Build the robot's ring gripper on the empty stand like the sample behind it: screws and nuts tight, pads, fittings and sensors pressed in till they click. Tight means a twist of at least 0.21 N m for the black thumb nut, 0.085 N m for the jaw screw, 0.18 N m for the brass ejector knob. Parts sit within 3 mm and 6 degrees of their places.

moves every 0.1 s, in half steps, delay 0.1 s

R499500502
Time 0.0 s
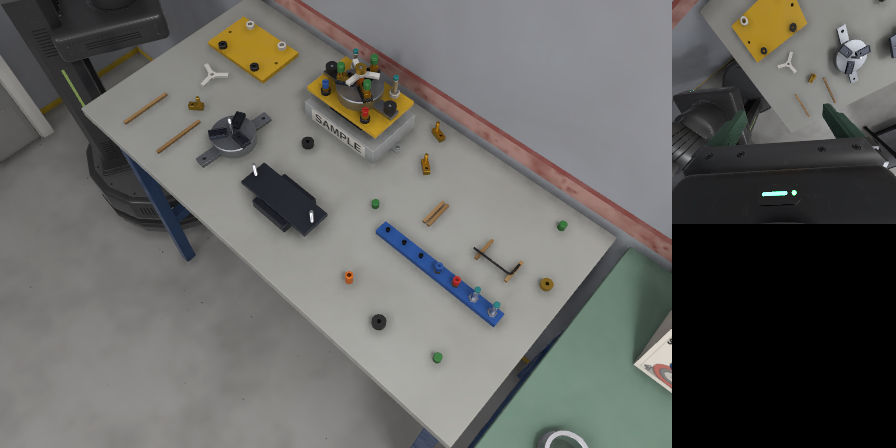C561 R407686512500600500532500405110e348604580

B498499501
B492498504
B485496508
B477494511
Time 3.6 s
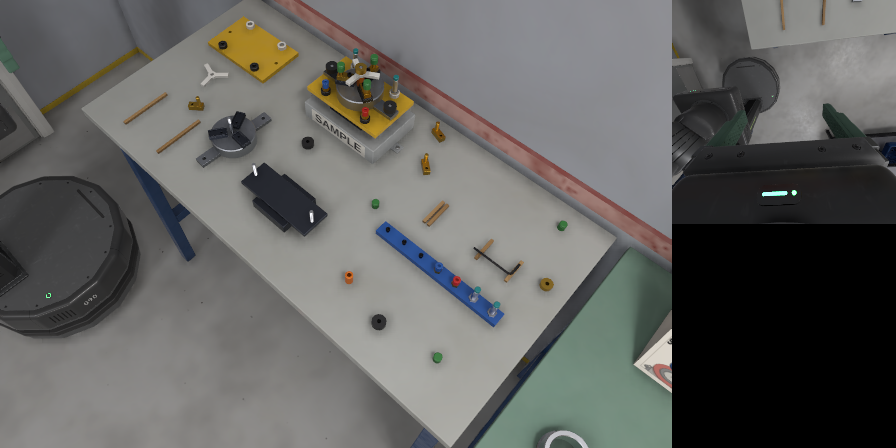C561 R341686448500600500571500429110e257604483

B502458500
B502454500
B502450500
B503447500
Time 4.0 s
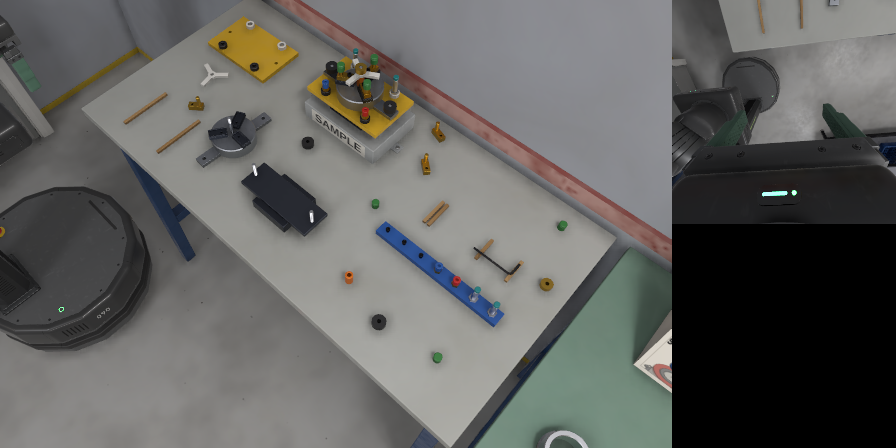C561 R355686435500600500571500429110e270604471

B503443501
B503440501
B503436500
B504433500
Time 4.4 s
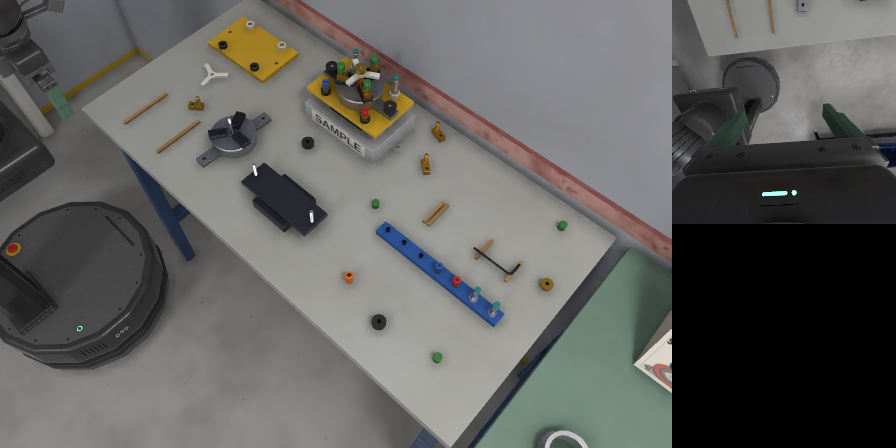C561 R374686419500600500571500430110e288604455

B504431500
B503430500
B503428500
B504426501
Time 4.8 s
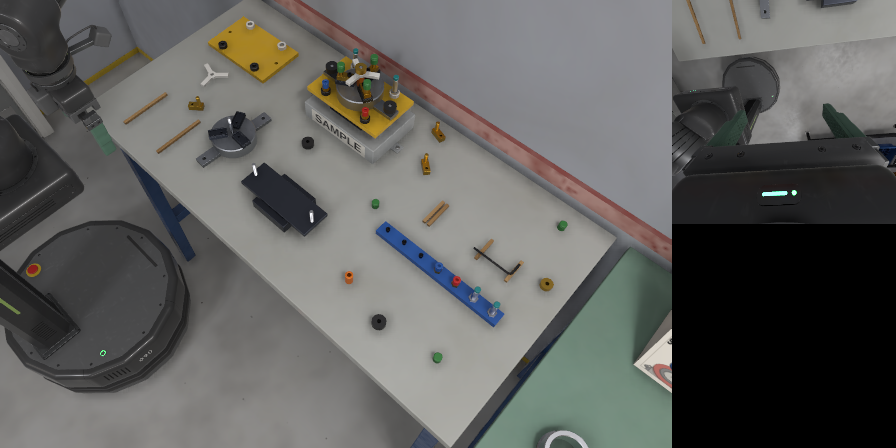C561 R396686399500600500571500430110e310604435

B504425501
B504424500
B503424500
B503425500
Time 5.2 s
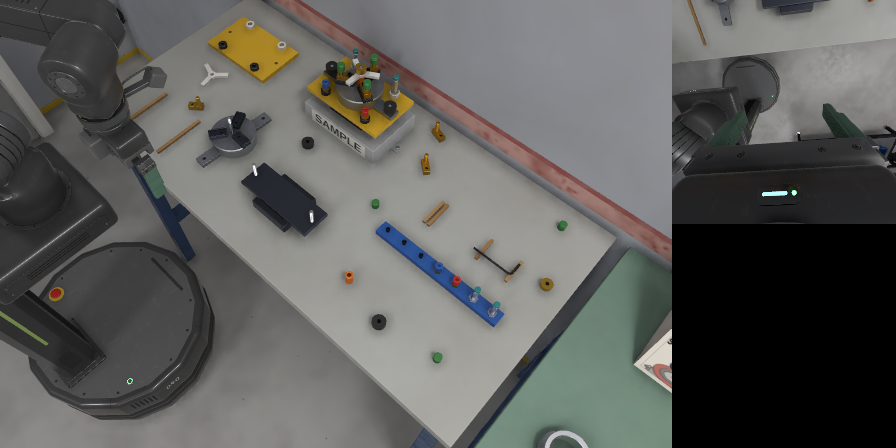C561 R420686377500600500571500430110e334604414

B504425501
B504426501
B504427500
B503428500
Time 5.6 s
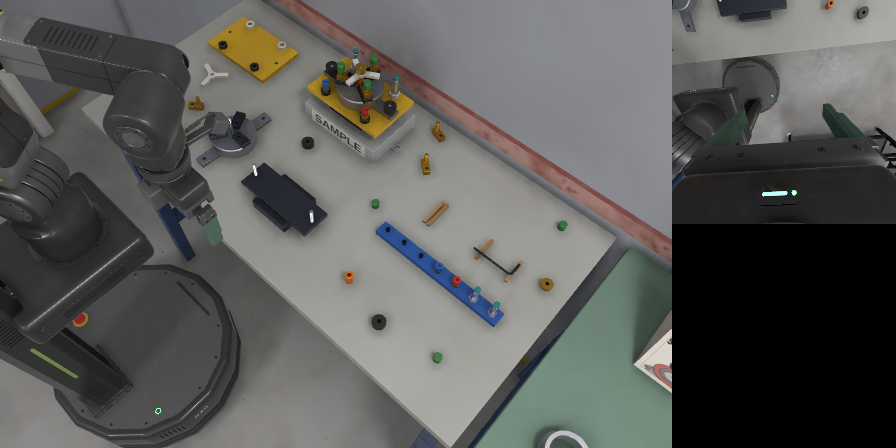C561 R445686356500600500571500430110e358604392

B503430500
B503433500
B504435500
B504438501
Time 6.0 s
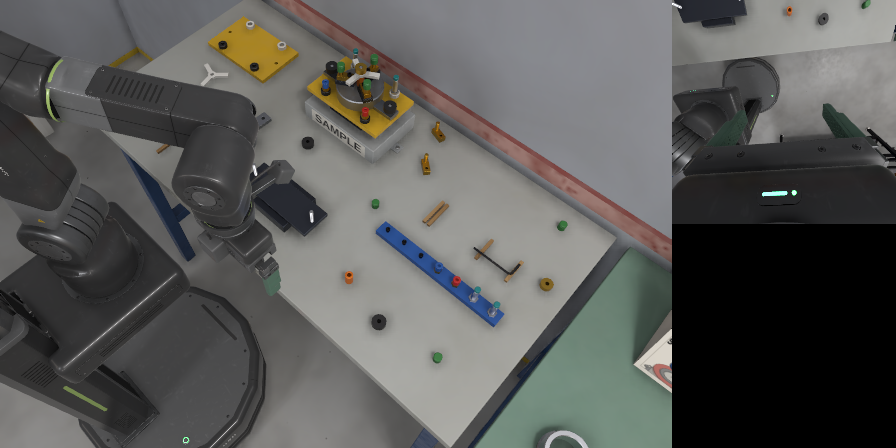C561 R467686336500600500571500430110e381604372

B503441501
B502445500
B502448500
B502453500
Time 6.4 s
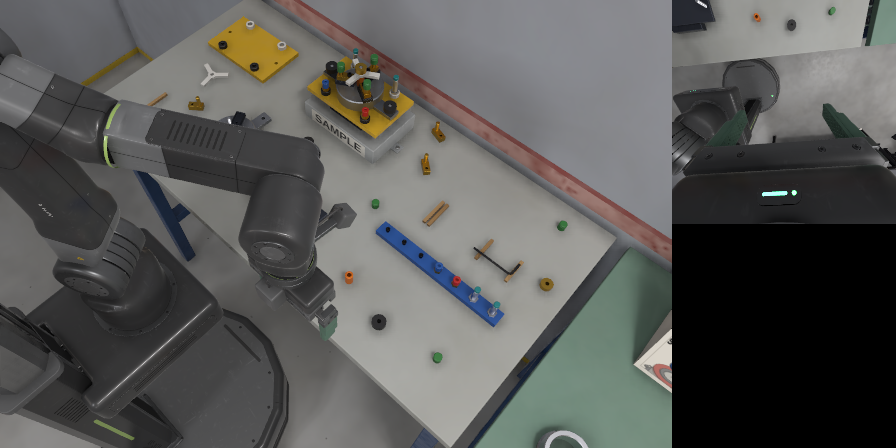C561 R485686319500600500571500430110e400604355

B502457500
B502461500
B502465500
B502471500
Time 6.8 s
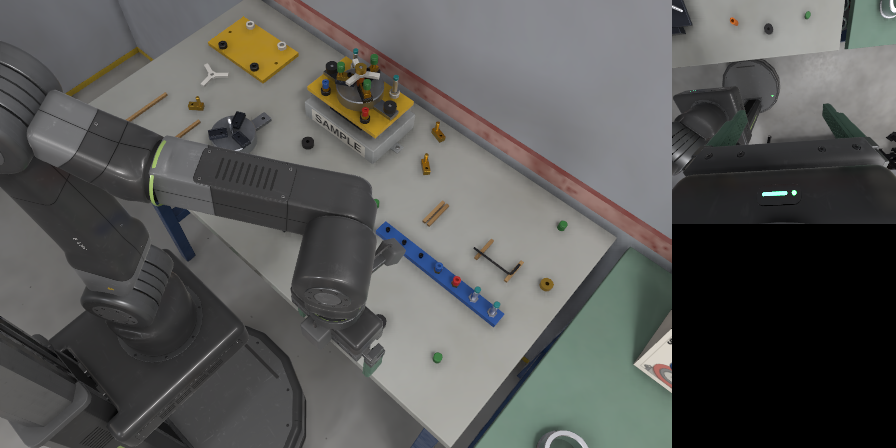C561 R499686307500600500571500430110e414604342

B501476500
B501481500
B501485500
B501491500
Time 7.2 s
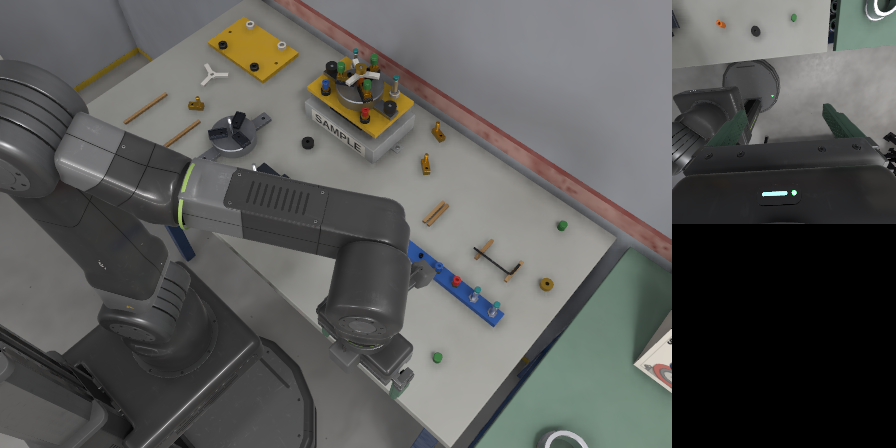C561 R506686301500600500571500430110e422604335

hold
hold
hold
hold
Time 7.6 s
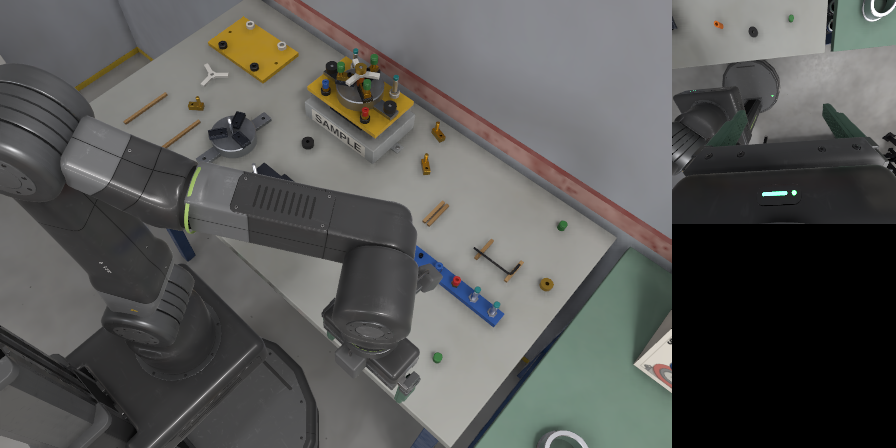C561 R507686300500600500571500430110e424604334

hold
hold
hold
R494502515
R491506535
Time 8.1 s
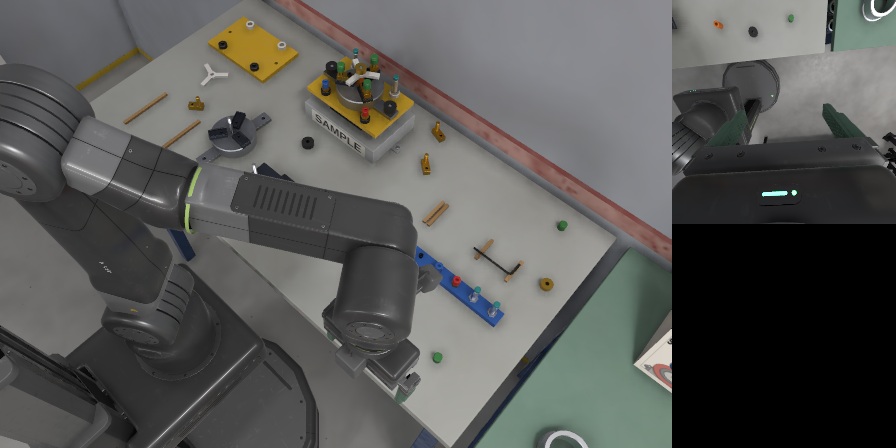C561 R507686300500600500571500430110e424604334

R483518562
R477530585500500500460
R473538603500500500460
R472544609500500500460
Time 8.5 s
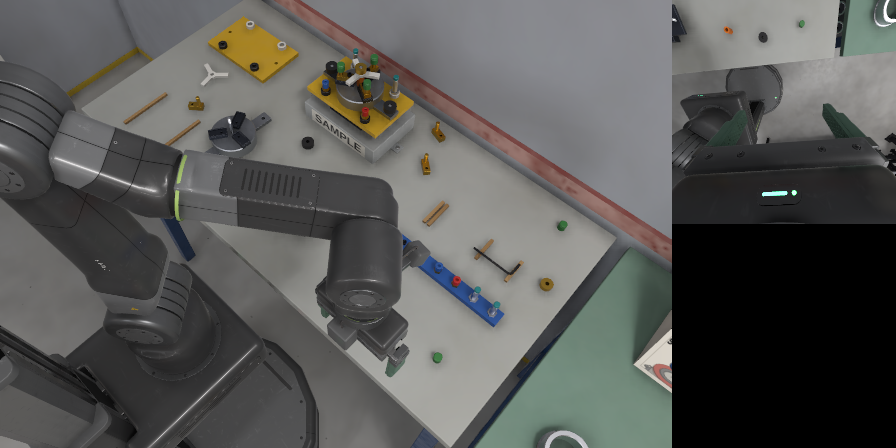C561 R504690312500600500571500430110e419604334

R472546611
R472546611503500499463
R472546609
R472548609
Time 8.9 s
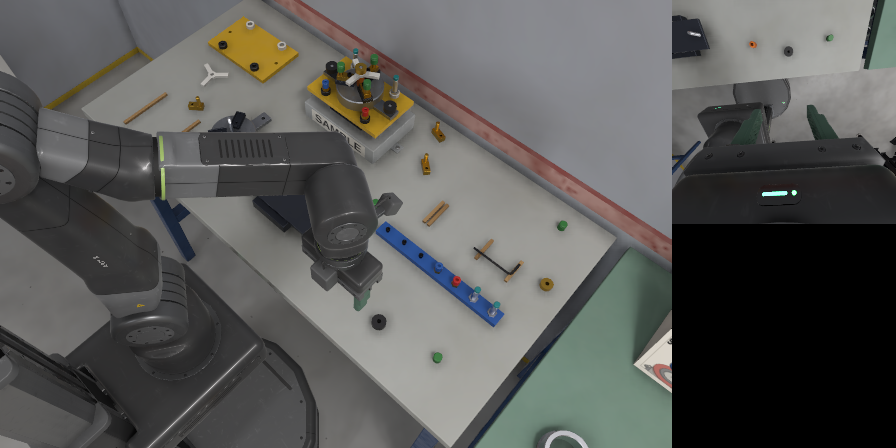C561 R498700335500600499571499430060e414604333

R474548612502498501500
R474548612
R474548610
R472548609
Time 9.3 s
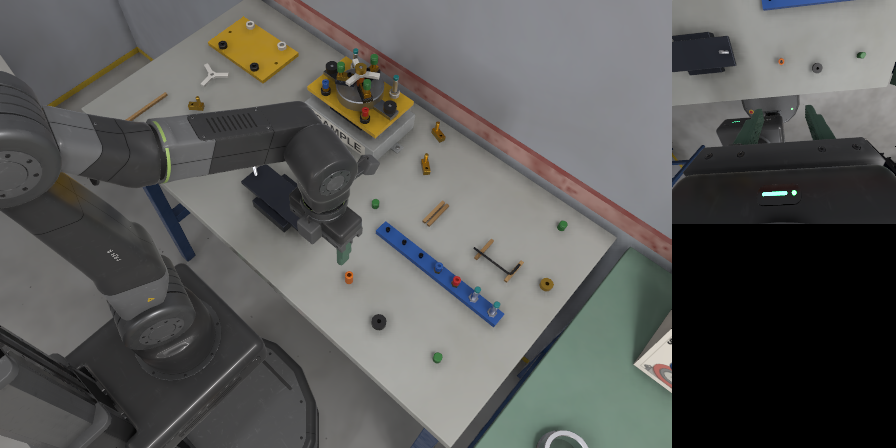C561 R493710359500600499572499430060e418604333

R472548609
R472550609
R472552609
R474552605
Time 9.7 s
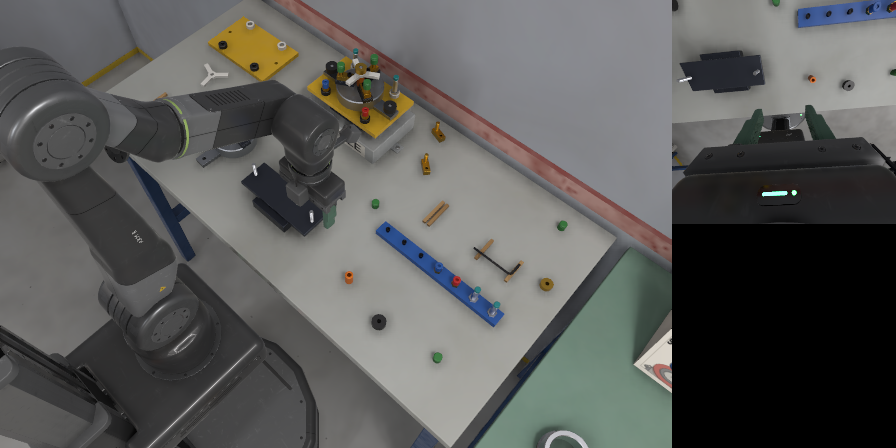C561 R487721382500600499572499430060e427604341

R478550594
R482544579
R487534553
R493524530
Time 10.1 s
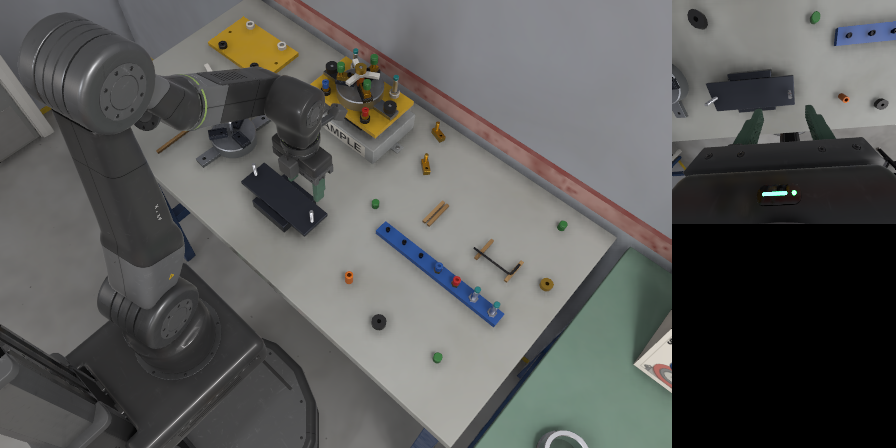C561 R482731402500600499572499430060e435607357

R498512512
hold
hold
hold
hold
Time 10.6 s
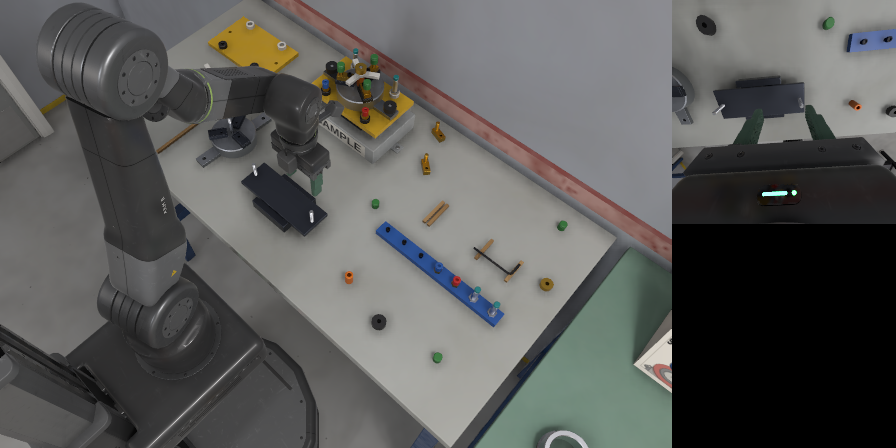C561 R481734406500600500572500430060e436608361

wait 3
R512498492500504500500
R528498483500510500500
R552502468500522500500
R576508456500530500468
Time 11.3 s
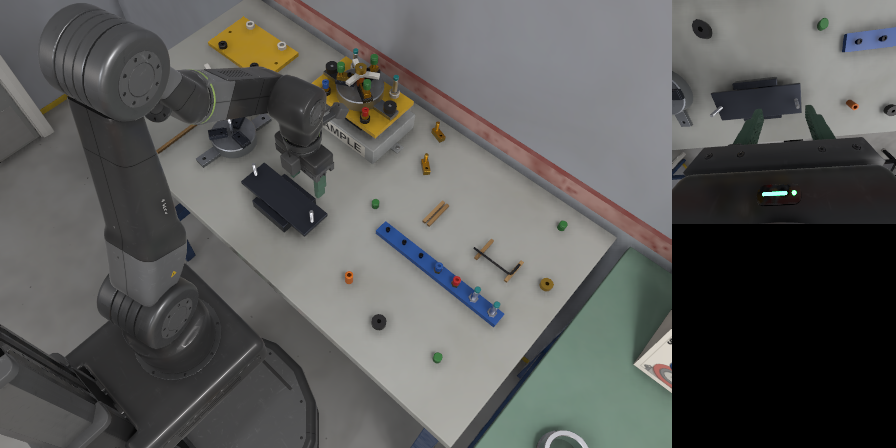C561 R484734404500600500569500428060e437609361

R592514447500536500500
R599518441500540500500
R601520439499540497500
R601520439499540497500
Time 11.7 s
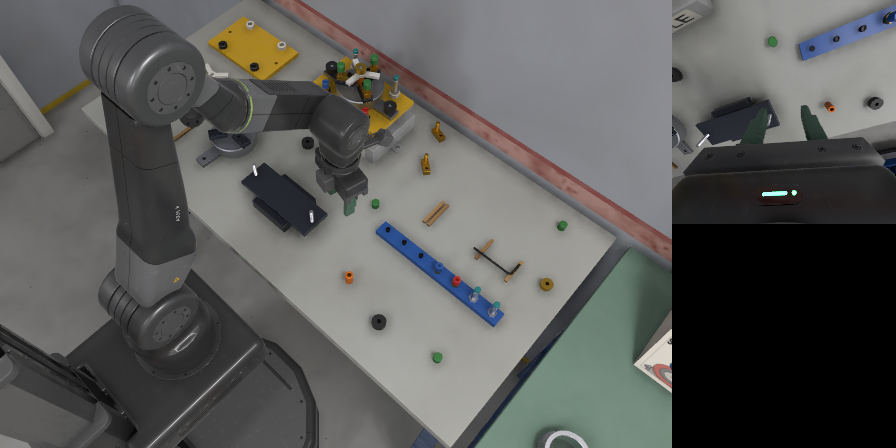C561 R502737394499600500549501413037e448611361

R601520439498540499500
R601520439500540500500
R601522441501540498500
R599522441499540497500
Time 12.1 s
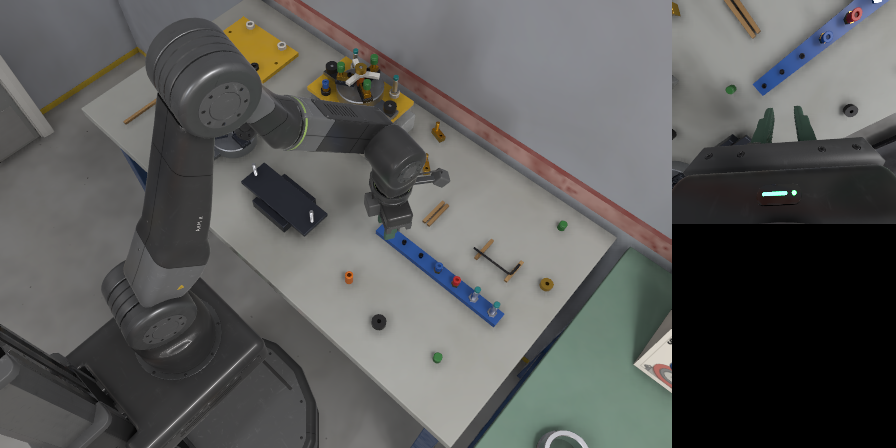C561 R524742381499600500521501402028e463616361

R599524441498540499500
R596526442498538499500
R585526448499534497500
R569524457499528497500
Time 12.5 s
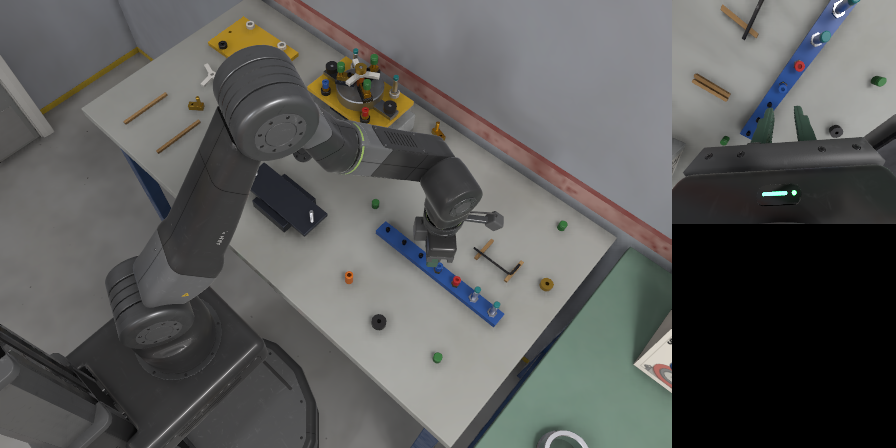C561 R546747368499600500492500400028e479625358

R546520472501520498500
R525516486501512498500
R508508495
hold
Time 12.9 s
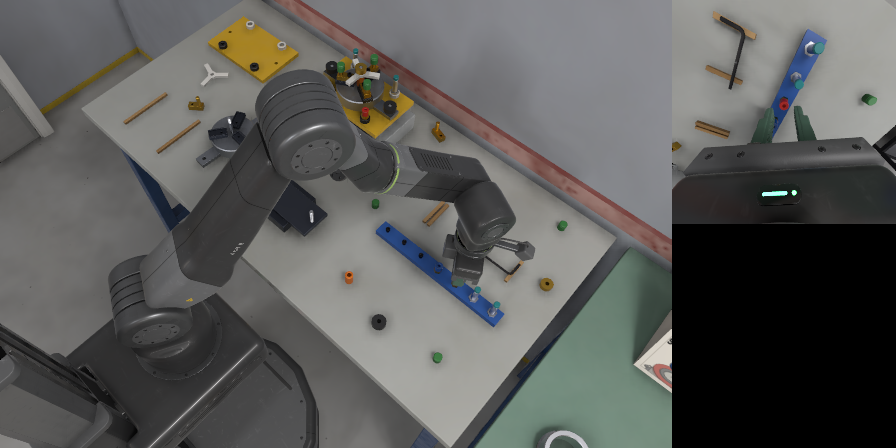C561 R557752361500600500476500403028e488631356

hold
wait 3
R495496502
hold
hold
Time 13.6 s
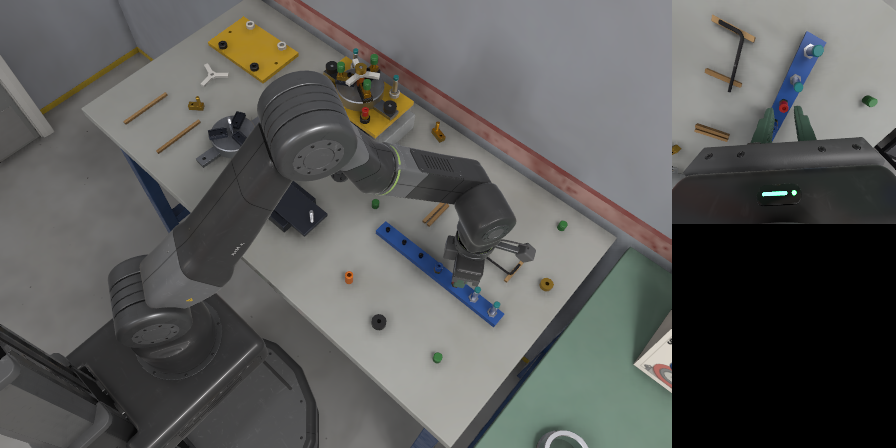C561 R557752361500600500476500403028e489631356

hold
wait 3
R496508499
R496520499
R496534500
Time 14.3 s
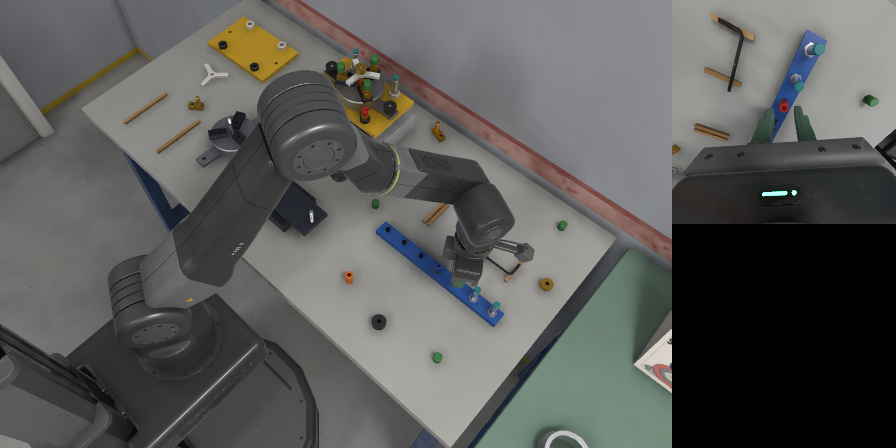C561 R557754361500600500476500403028e489631356

R496540500
R496536499
R498522499
R498508499
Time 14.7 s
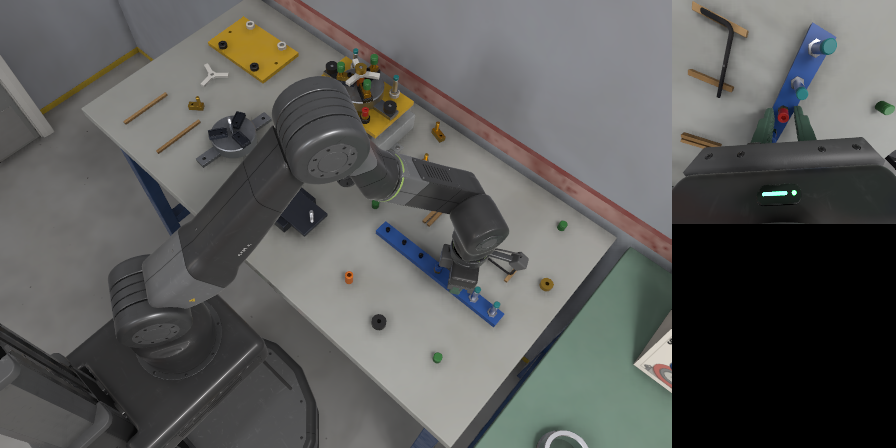C561 R557761361500600500476500403028e493635358

hold
hold
R497498501500500500472
hold
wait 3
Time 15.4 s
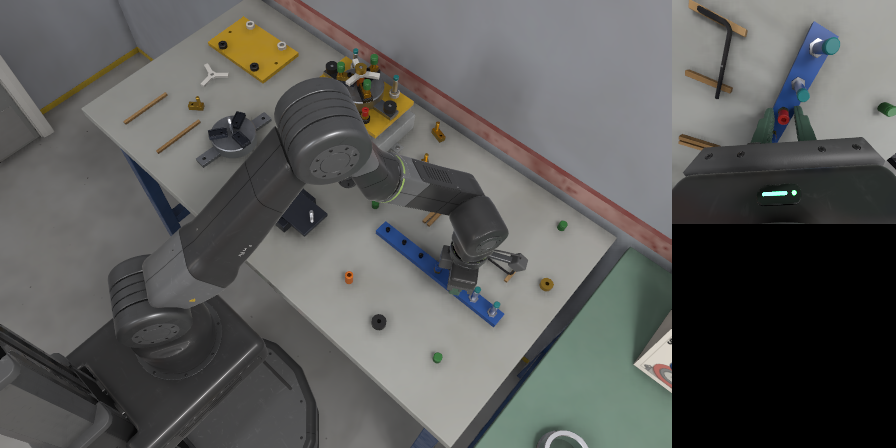C561 R557762361500600500476500403028e493636358

hold
hold
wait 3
R498482499
R494464504
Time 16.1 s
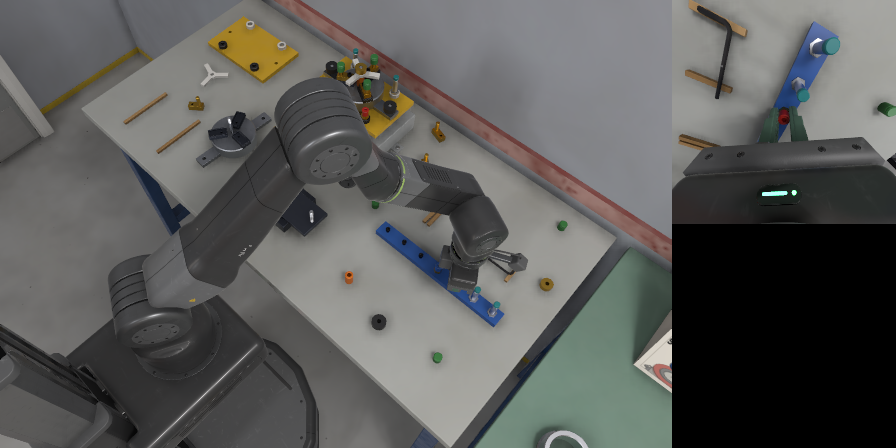C561 R557762361500600500476500403015e493636358

R478446526500498500500
R460436551500496500500
R443440575500494500500
R433454590500494500500
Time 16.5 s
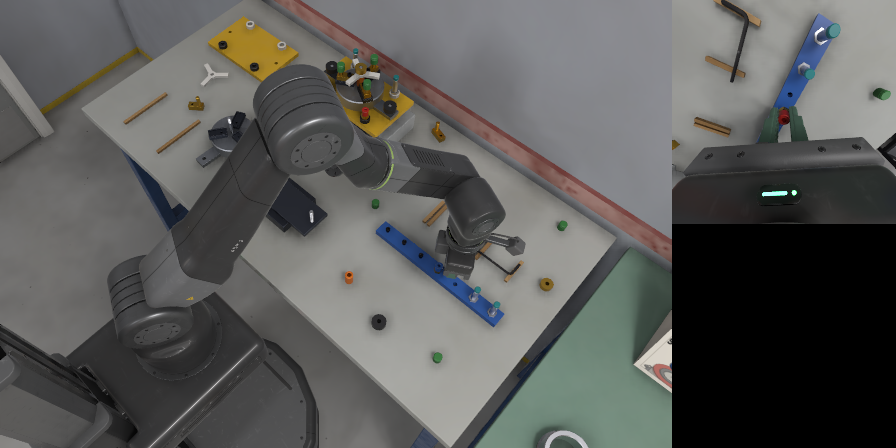C561 R553752367500600500477500403015e486629359

R428466597500494500500
R426474596500494500500
R423478597500494500500
R425480598502492501500
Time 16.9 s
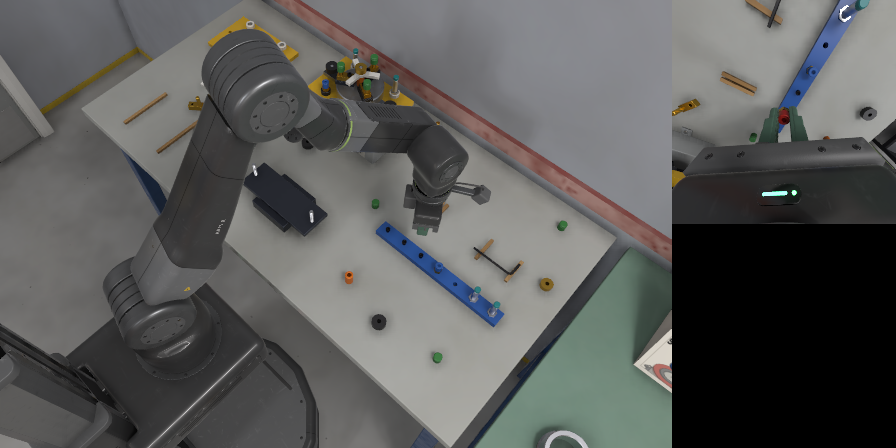C561 R538744387501600500482500402015e473623366

R425484598501492503500
R427486599501492503500
R426488601500494500500
R425488598500494500500
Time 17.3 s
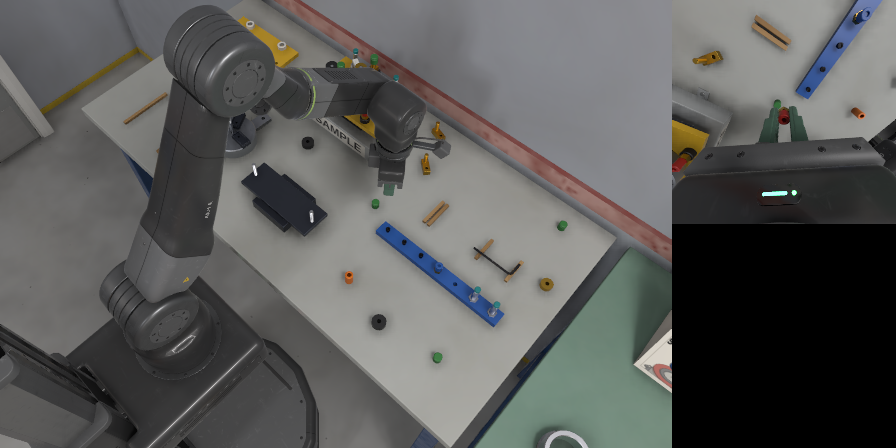C561 R522741408500600500487500401015e462621374

R425490598502492501500
R427492599502492501500
R425494598502494501500
R425492598502494501500
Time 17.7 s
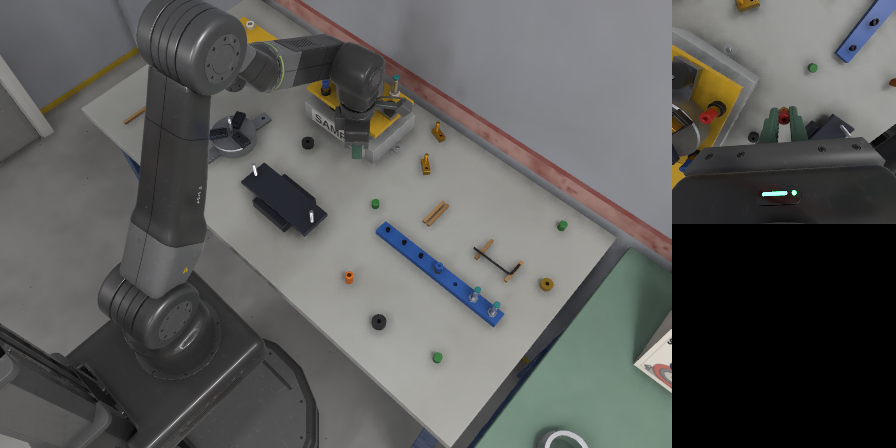C561 R507739430500600499492499400015e454621382

R427494599502492501500
R427496599500492500500
R425496598500492500500
R425496598502494501500
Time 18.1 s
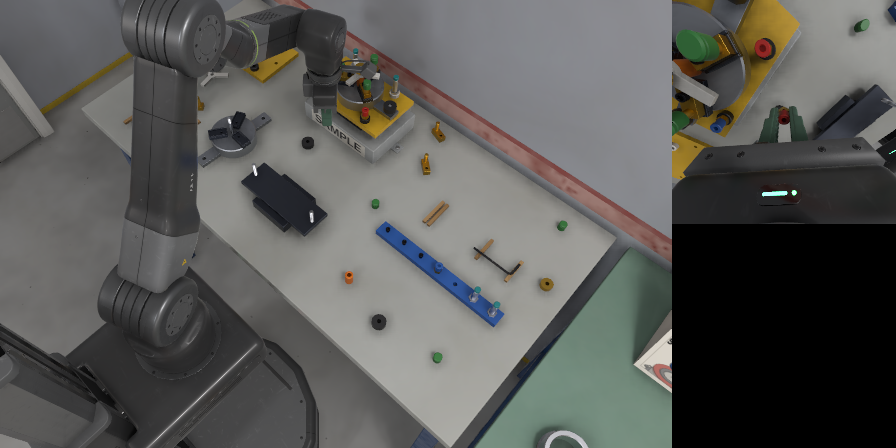C561 R491738452500600499497499400015e446624392

R427498599502494501500
R428502597502492501500
R426504596502492501500
R426506596502494501500
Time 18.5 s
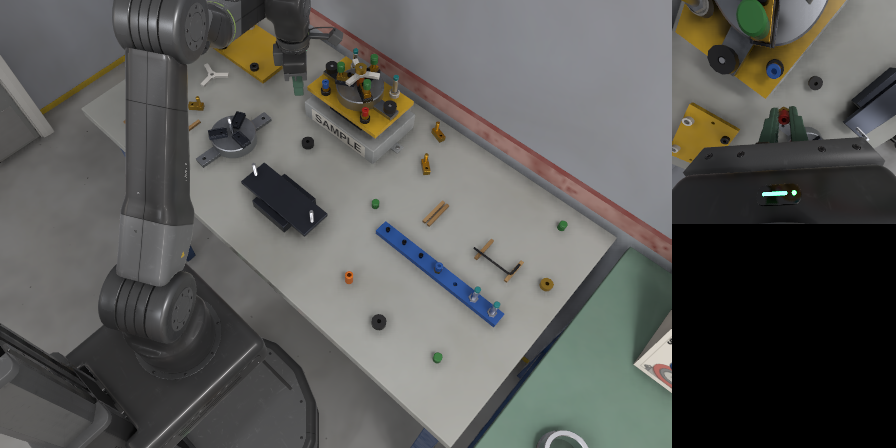C561 R475738474501600499503499400015e439631403

R428508597502494501500
R428512597502492501500
R429520595500492500500
R432530592500494500500
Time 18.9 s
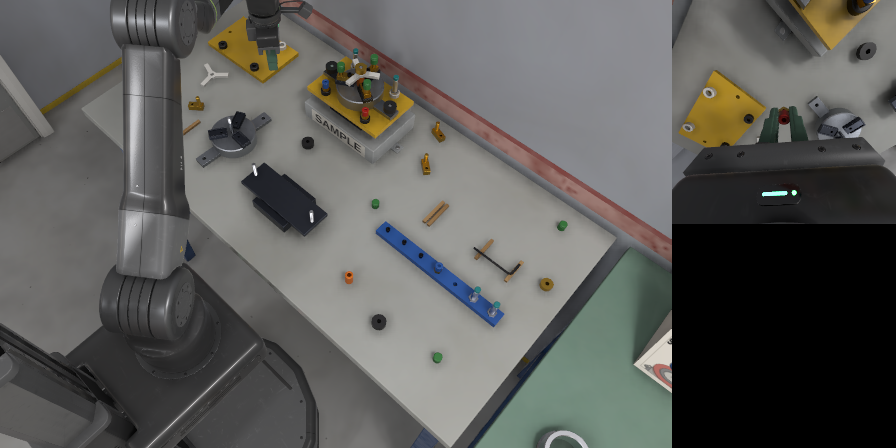C561 R459740495500600500508500400015e432642416

R442542577502494501500
R455548558
R476540531502498501500
R489530513
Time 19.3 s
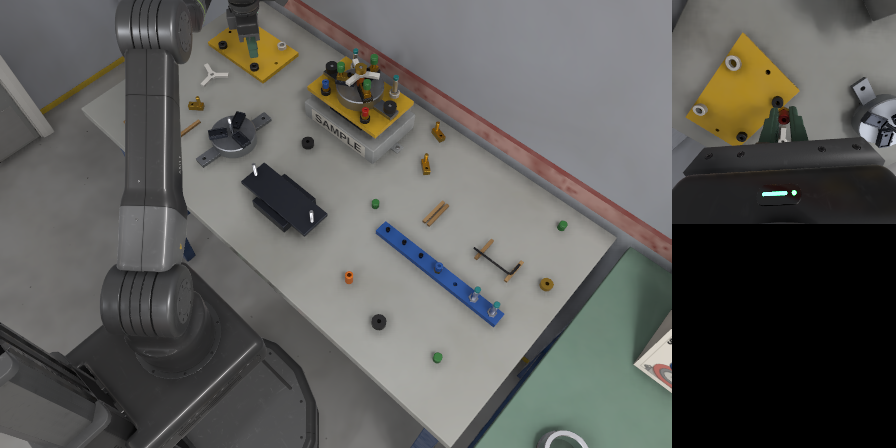C561 R447749512500600499512499401015e426658428

R499514502
hold
R501498496
hold
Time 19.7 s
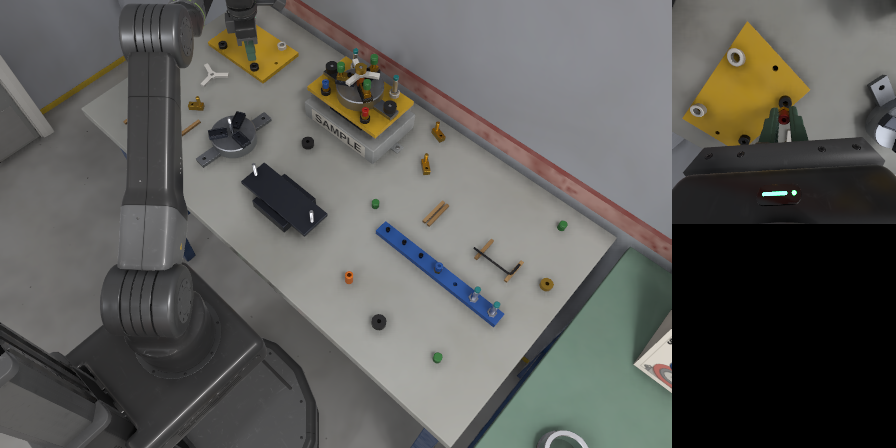C561 R445753514500600500512500401015e425661430

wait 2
R501496496
R502496494
hold
R501498496
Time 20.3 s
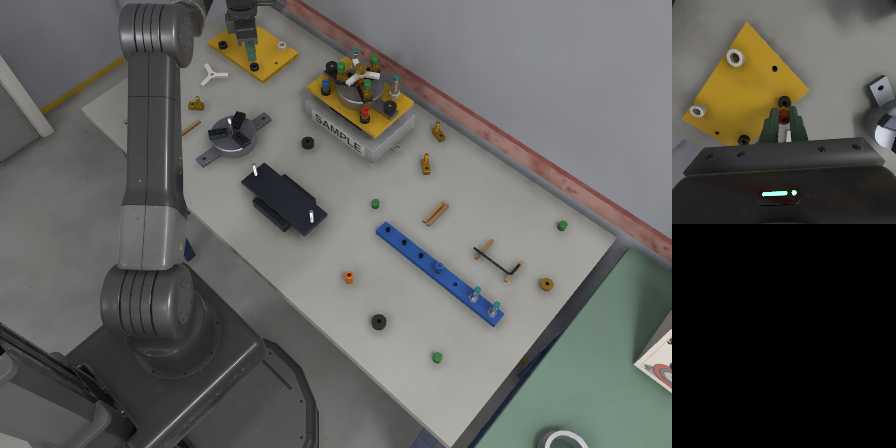C561 R446753514500600500512500401015e425661430

hold
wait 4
R499508497
R499518497502498501500
R499524497
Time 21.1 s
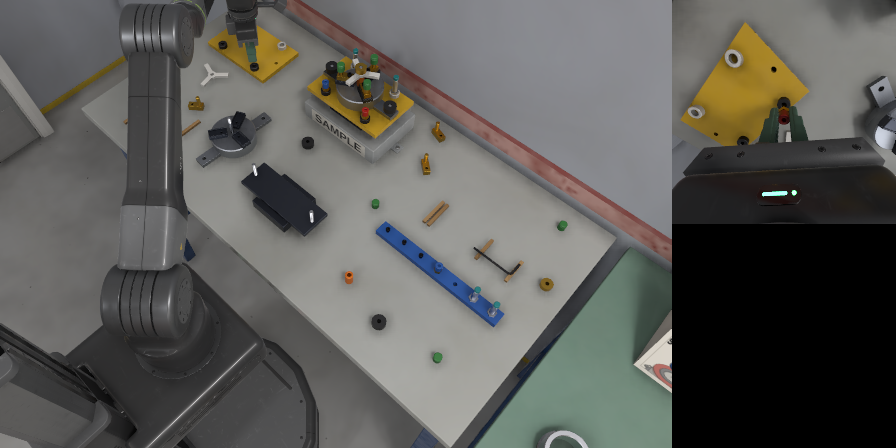C561 R446755514500600500512500401015e425661430

R500522496
R500522496
R499522497
R499518497
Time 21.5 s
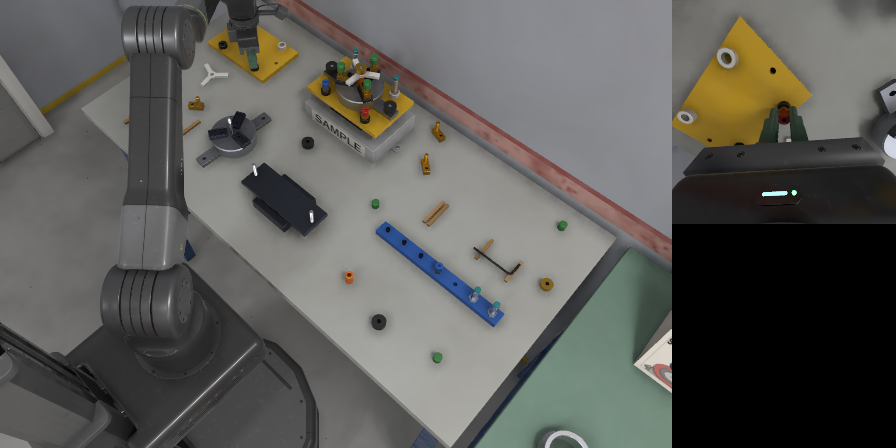C561 R445760514500600501513501401015e425663431

R499520497
R499522497
hold
hold
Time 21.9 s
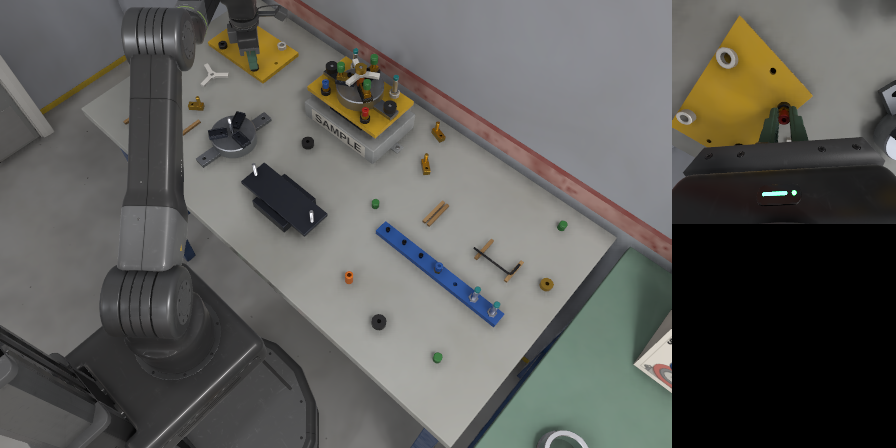C561 R445760514500600501513501401015e425664431

R500512496
R500506496
R500498496
R500492496
R500482496
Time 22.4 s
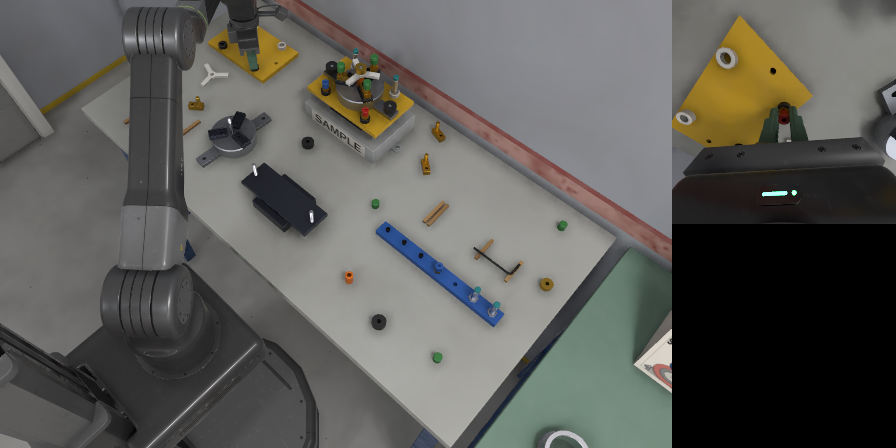C561 R445760514500600501513501401015e425664431

R500474496
R501462498
R500458500
R500464500
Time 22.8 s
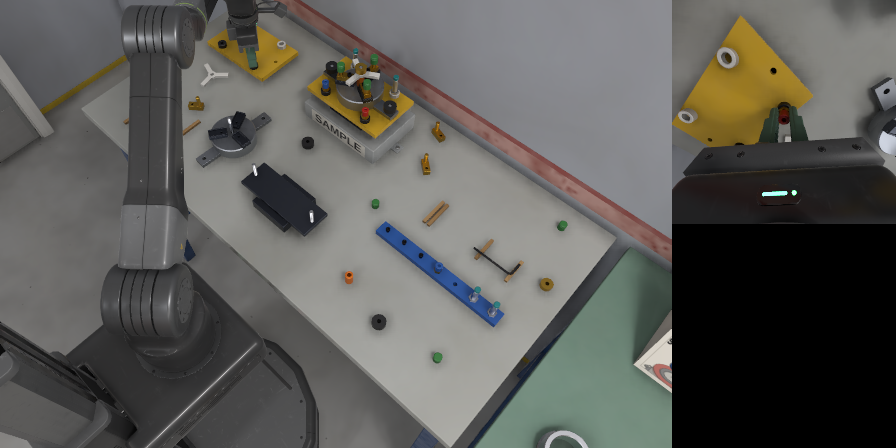C561 R445757513500600498513498401015e425663430

R500474500
R500476500
hold
R500488500508500501500
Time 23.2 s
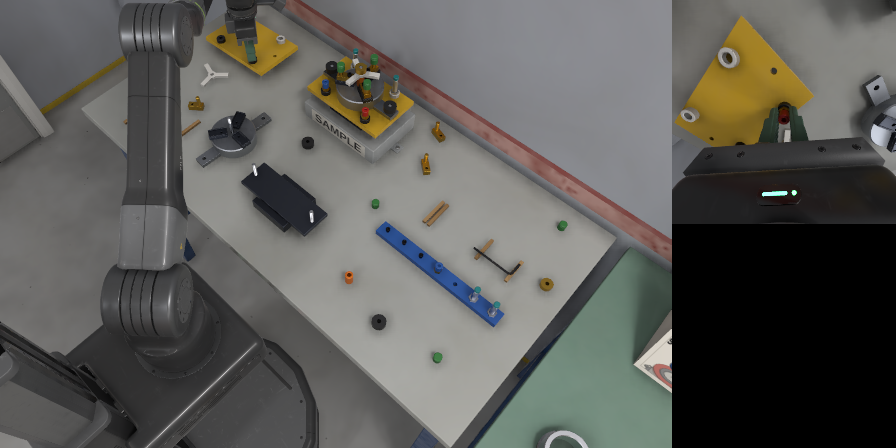C561 R445752513500600498513498401015e425661429

hold
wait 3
R500492500
hold
R500492500
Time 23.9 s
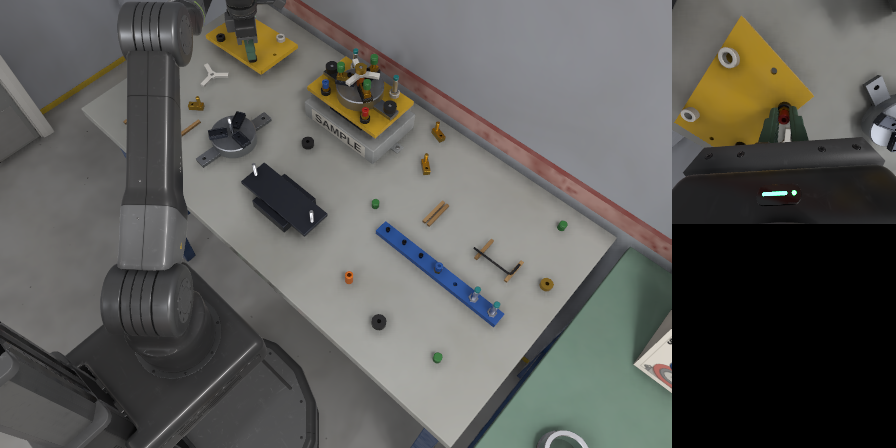C561 R445752514500600499513499401015e425660429

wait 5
R501482498
R501470496506500500500
R502450488508500501500
R505436474
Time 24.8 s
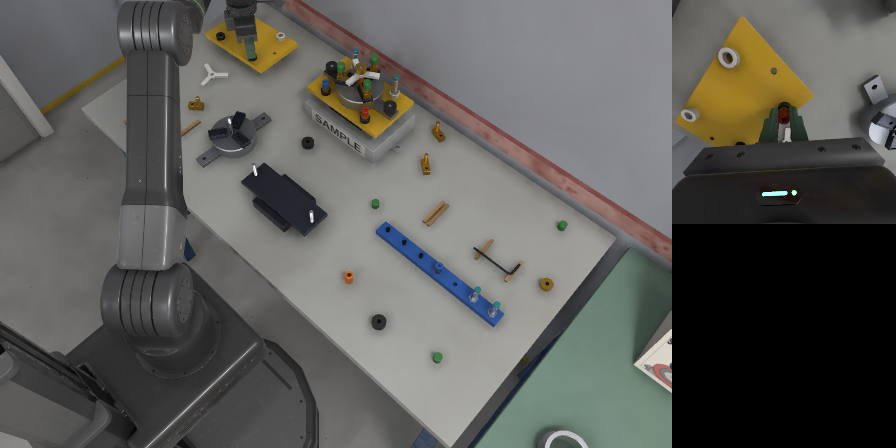C561 R446750513500600500513500401015e425659428

R510430450
R513436430
R516446416
R519458409506500502500
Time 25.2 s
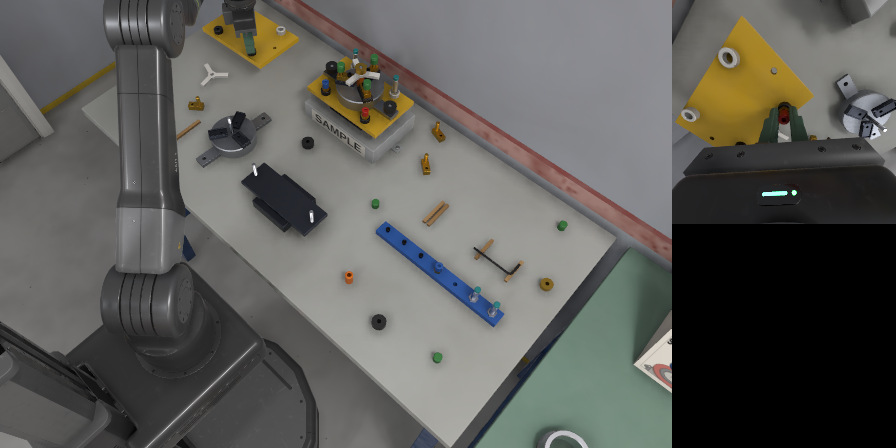C561 R447738504500600501513501401015e426645419

R520470405
R520478405506502500500
R518482404
R519486403
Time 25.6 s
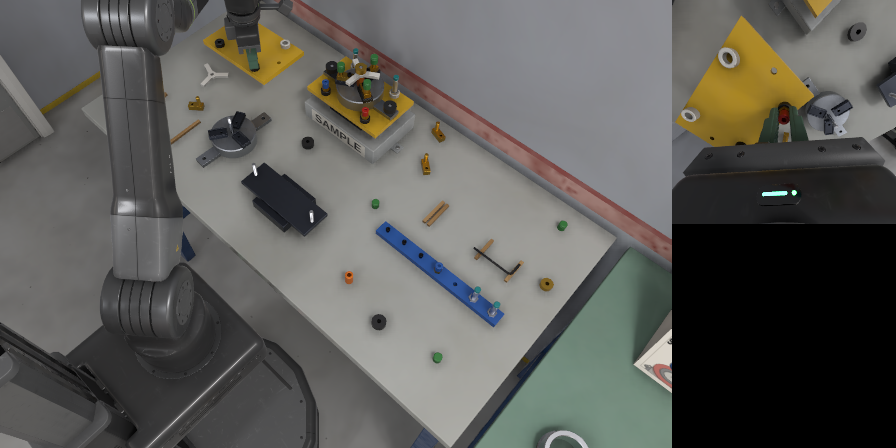C561 R452732484499600502513502401015e428630404

R522490401
R521492403506500500500
R519494403
R519496403
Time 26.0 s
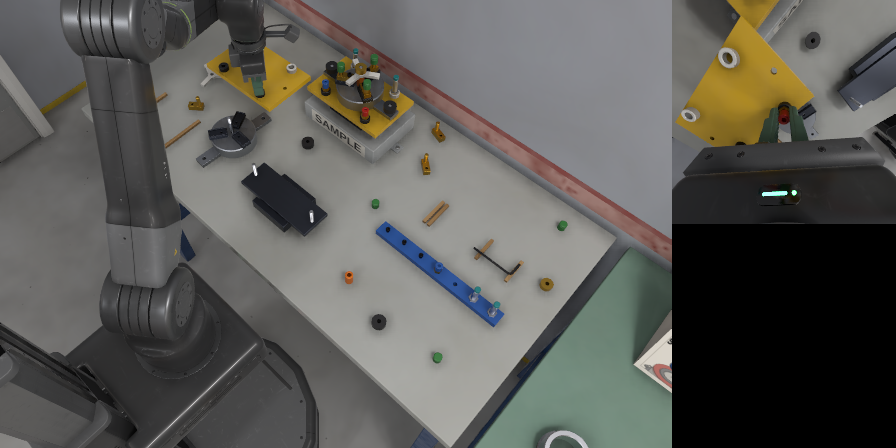C561 R456731464500600503512503401015e429620390

R519498403
R521498403506500500500
R519500403
R519500403506502500500
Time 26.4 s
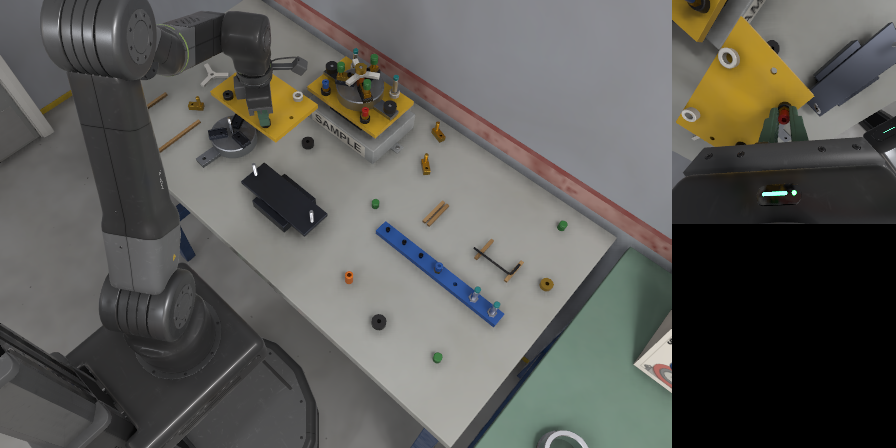C561 R460733443500600504512504401015e430613377

R519500403
R521500403
R519502403506500502500
R518504404
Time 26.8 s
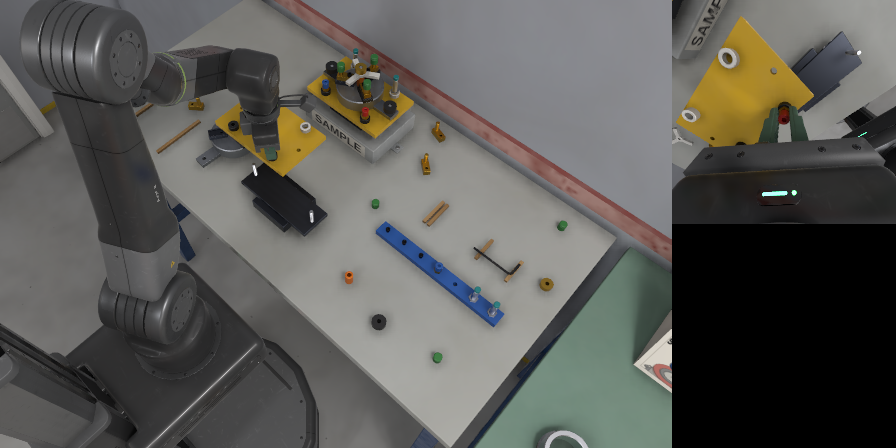C561 R464734422500600505512505401015e430609364

R519504407506500500500
R517504413
R513506426
R511506442
